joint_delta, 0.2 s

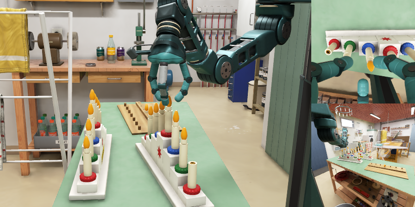R joints -49 66 77 22 -108 161, 418 455 259, -3 -2 -100, -13 -99 2, 37, tips 0 -27 152, 23 13 152, -24 14 152. Torso joints 601. Base. Camera 343 1350 479, 11 -96 -25, -99 -12 1

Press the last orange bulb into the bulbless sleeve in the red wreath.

R555507490512498486501t500500500i500500500m500500500 B500500500
